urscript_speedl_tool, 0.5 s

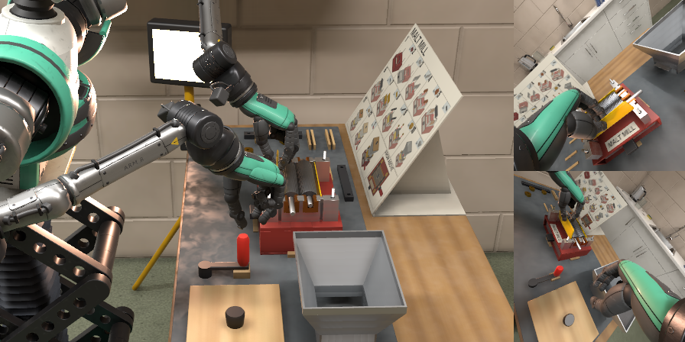R -8 656 1029, 0 100 0, 80 0 60, 18, tips 15 31 124, 23 63 125, 6 64 125, -10 40 66, -21 39 60. L 39 706 1299, 6 100 -3, -99 6 8, 0, tips 15 -40 125, 24 -54 125, 7 -54 127, -10 -43 56, -22 -41 51. Base. Camera 858, 0 49 87, 100 0 0

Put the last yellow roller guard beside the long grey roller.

speedl(in_tool([0.000, 0.000, 0.000, 0.00, 0.00, 0.00]), a=5) # right
rq_move(206) # right
set_thumb([0.000, 0.000, 0.000]) # right
set_index([0.000, 0.000, 0.000]) # right
set_middle([0.000, 0.000, 0.000]) # right
set_ring([0.000, 0.000, 0.000]) # right
set_little([0.000, 0.000, 0.000]) # right
speedl(in_tool([0.000, -0.001, 0.001, 0.00, 0.00, 0.00]), a=5) # left
rq_move(255) # left
set_thumb([0.000, 0.000, 0.000]) # left
set_index([0.000, 0.000, 0.000]) # left
set_middle([0.000, 0.002, -0.002]) # left
set_ring([0.000, 0.000, 0.000]) # left
set_little([0.000, 0.000, 0.000]) # left
set_base([0.000, 0.000, 0.000])
